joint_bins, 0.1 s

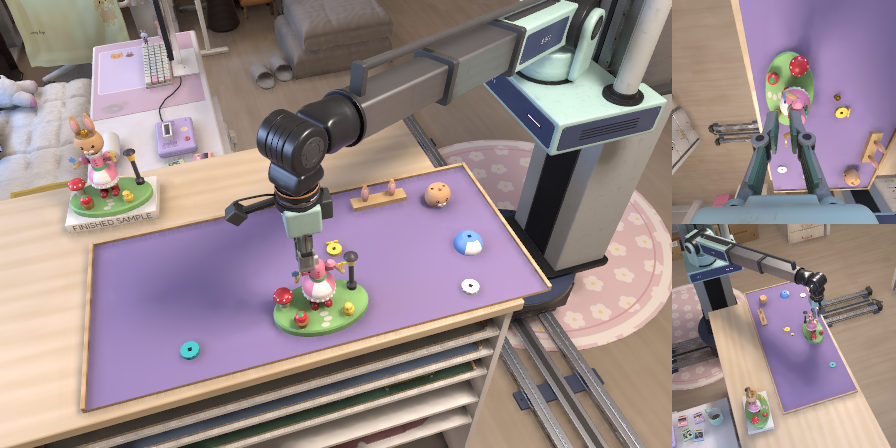R joints -33 100 213 213 0 -100 35, 786 469 1011, 1 0 -100, -4 -100 0, 13. Torso joints 591. Base. Camera 879 1042 1669, -17 -68 -71, -96 29 -4

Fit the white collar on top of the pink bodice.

124 128 121 121 128 128 132 133 128 128 128 128
